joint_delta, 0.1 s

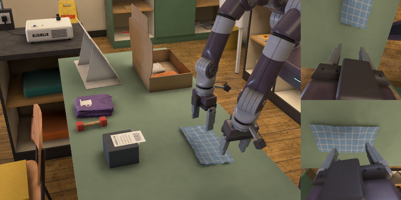R joints -22 46 27 81 -2 26 12, 460 -33 94, 1 -2 -100, 21 -98 2, 88. L joints 14 34 36 83 33 36 -133, 455 215 136, 1 -33 -95, -100 1 -1, 57. Torso joints 816. Base. Camera 926 1085 815, -20 -86 -47, -97 23 -1

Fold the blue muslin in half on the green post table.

R489498501501503499578501 L524493504503508518471500 B500500500
